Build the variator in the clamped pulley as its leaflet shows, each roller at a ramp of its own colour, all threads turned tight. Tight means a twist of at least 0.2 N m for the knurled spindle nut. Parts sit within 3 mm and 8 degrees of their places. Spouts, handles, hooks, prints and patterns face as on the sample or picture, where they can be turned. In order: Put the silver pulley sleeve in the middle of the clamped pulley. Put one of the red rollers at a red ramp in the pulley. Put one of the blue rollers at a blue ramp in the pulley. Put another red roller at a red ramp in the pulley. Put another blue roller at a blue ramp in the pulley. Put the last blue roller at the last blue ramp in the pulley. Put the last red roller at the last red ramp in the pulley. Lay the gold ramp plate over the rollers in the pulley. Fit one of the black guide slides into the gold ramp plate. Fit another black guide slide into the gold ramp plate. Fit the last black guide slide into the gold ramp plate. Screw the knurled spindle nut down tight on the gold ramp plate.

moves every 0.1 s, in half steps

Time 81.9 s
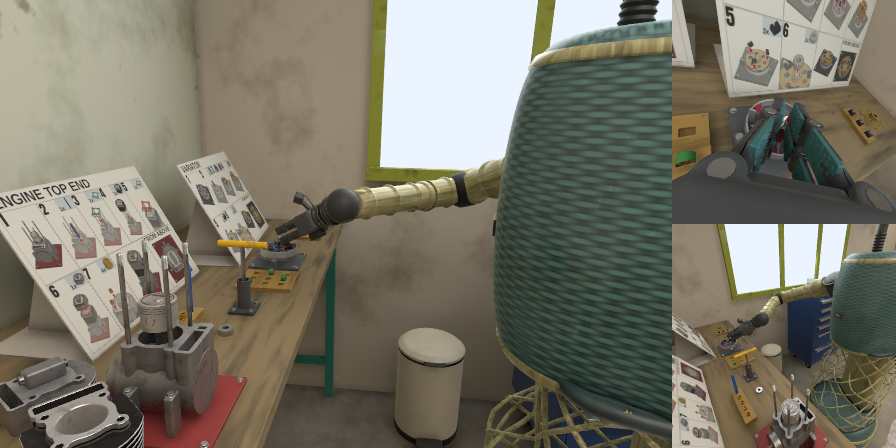C514 R467581547432547557560491580011e602554587

hold
hold
R501504498
R501508498
R501512498
R500514497500502500500
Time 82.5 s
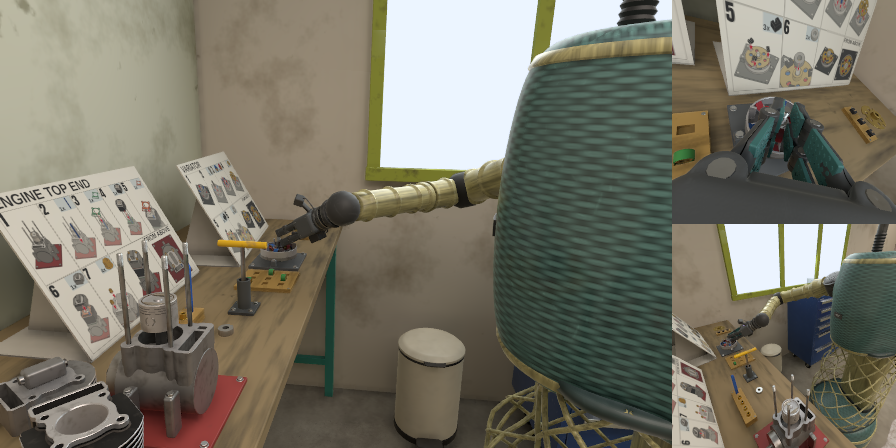C514 R468582547432547557560491580011e602554587

R500516497
R501516498
R502512501
R500508500
R498502499
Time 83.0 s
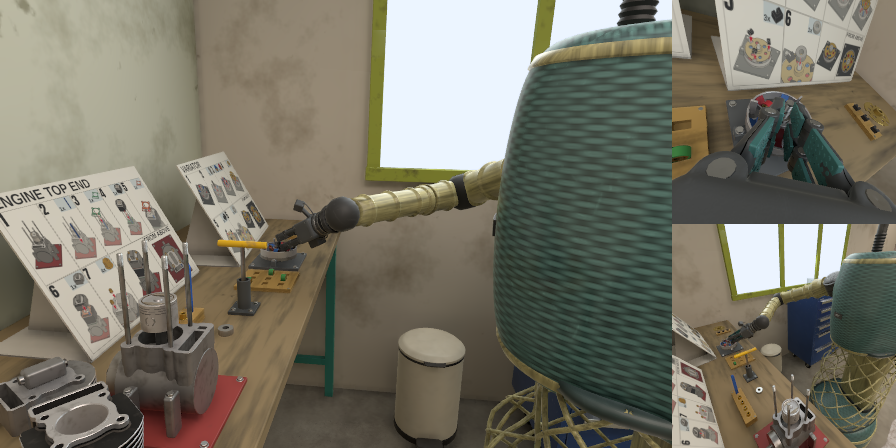C514 R468586547432546557560491579011e602555586

hold
hold
R501500498498500499504
hold
hold
hold
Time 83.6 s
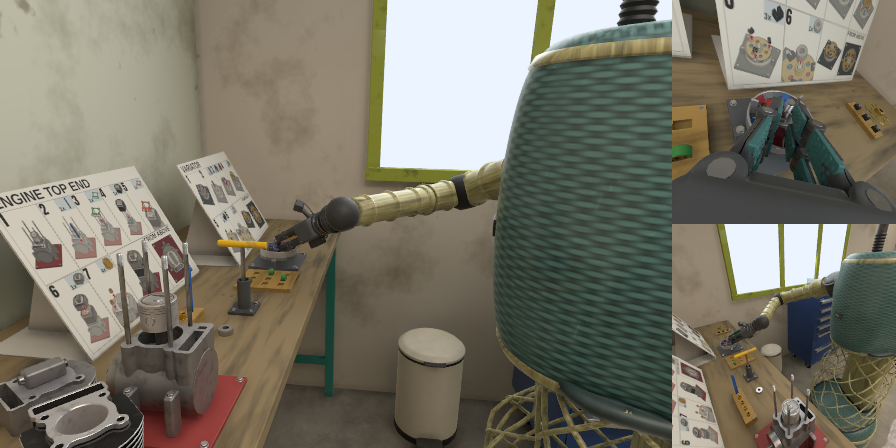C514 R468586546433547557560491579015e602555586

hold
R498492499
R498480499
R498462496
R498448499
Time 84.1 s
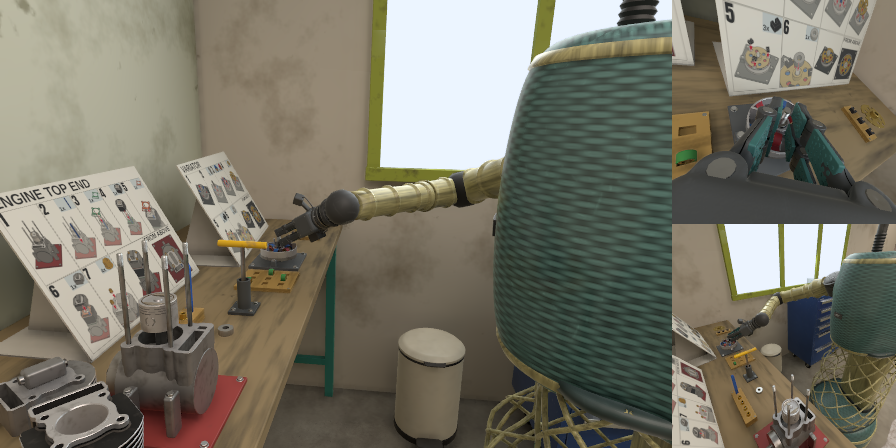C514 R467580546433547557560491579015e601554587

R498446509500498500500
R501454521500498500533
R503472541497496500500
R503488562496496499500e551476513
R509502584496494499500e567474513
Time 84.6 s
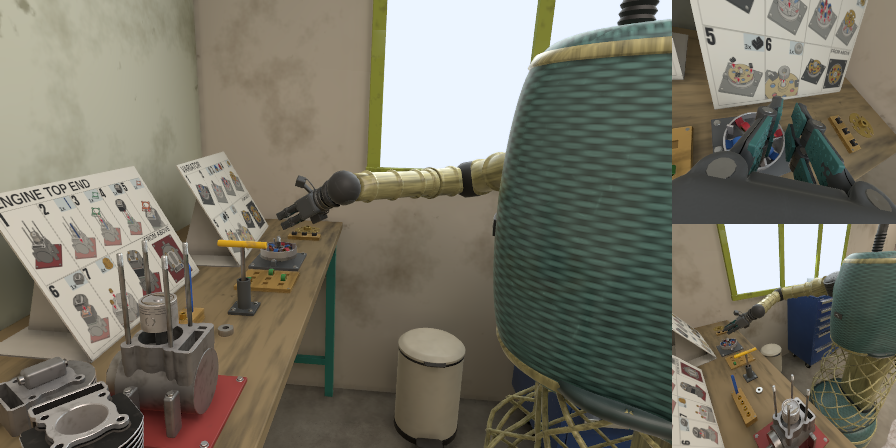C514 R468572557431549554558492581015e607546590

R512510600496492499500e577468514
R512508608496492499500e574464511
R511508610496492499500e566464508
R510510611494492498500e560466505
R513512611494492498500e556466504
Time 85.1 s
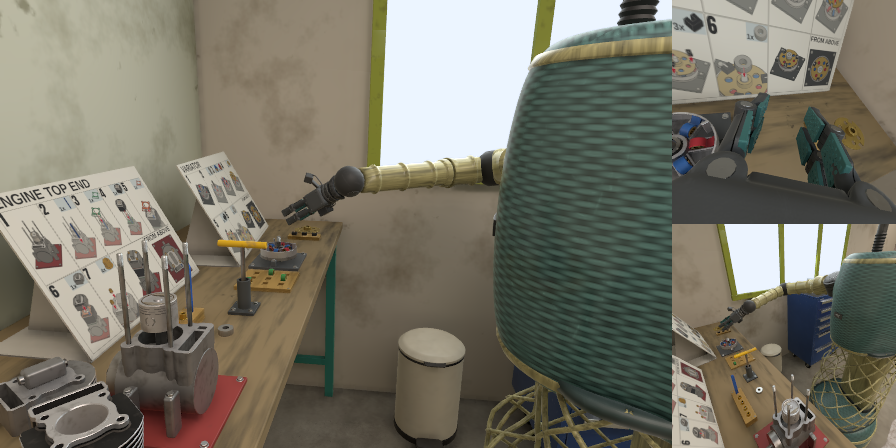C514 R471575587429552546552495585048e626537592

R511510613496492499500e547472502
R510510611497492497500e540478502
R511510610495492496500e530478501
R511510610495492496500e523482501
R511508610496492499500e513488500
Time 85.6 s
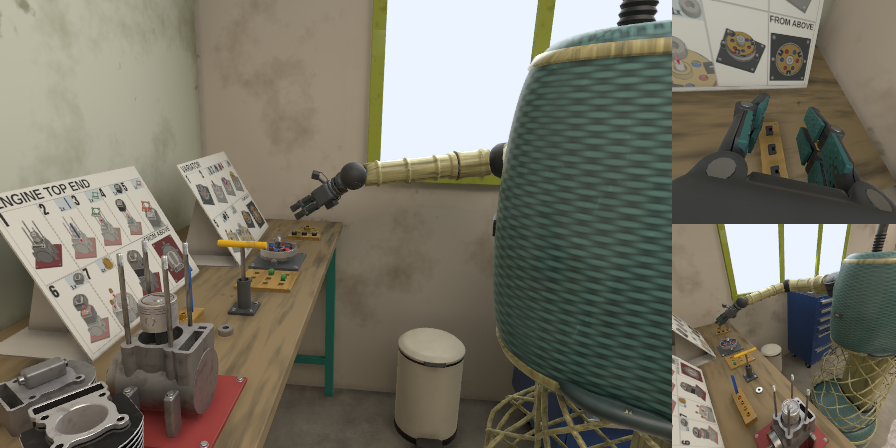C514 R474578618427556538545498589048e635531593

R511510607496492499500
R510514596497494497500
R507518580497494497500
R506524559
R506528541498498499500
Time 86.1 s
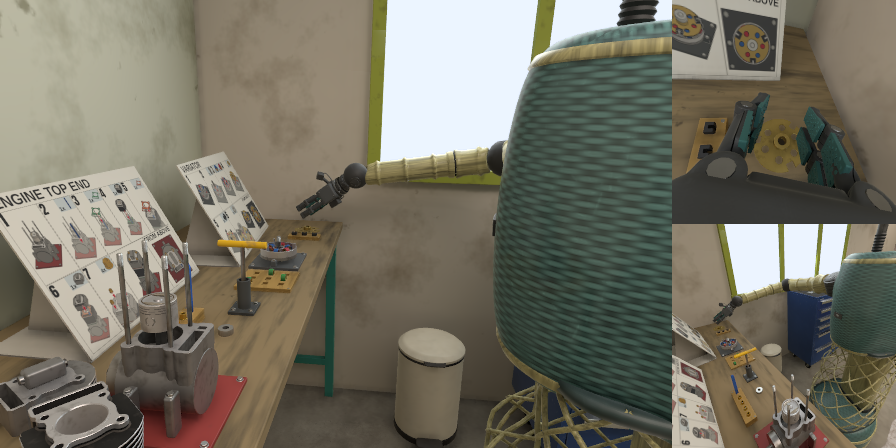C514 R477584640426559532540500592048e635529593

R504522521
R501512508
R500506500
hold
hold
hold
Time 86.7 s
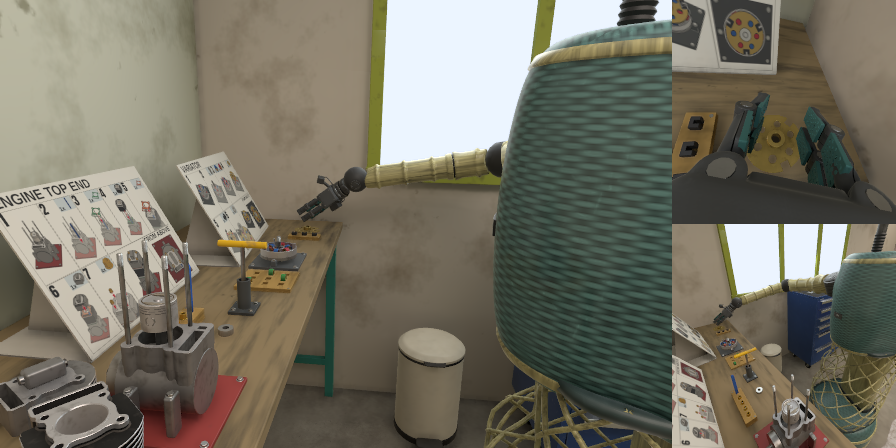C514 R477587642426559532540500592048e633530593

hold
hold
R500504500
R500510500
R498520499
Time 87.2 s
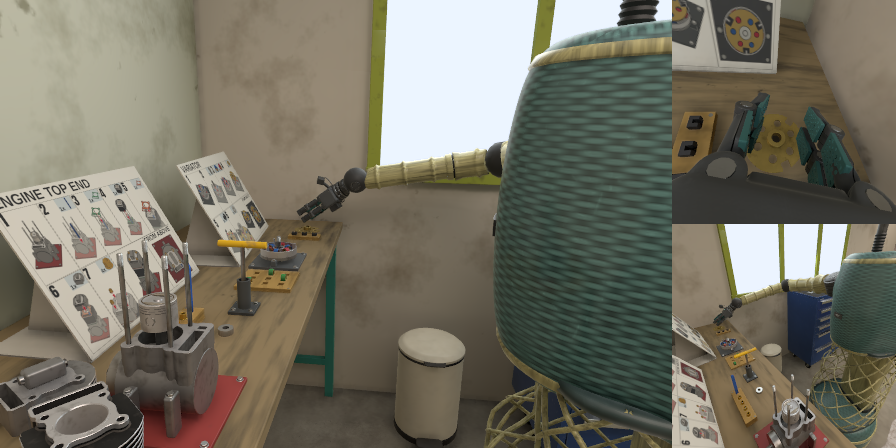C514 R477588642426559532540500592048e633530593

R498528499
R500528497
R501524498e496512499
R501516498e498512499
R498506499500500500471
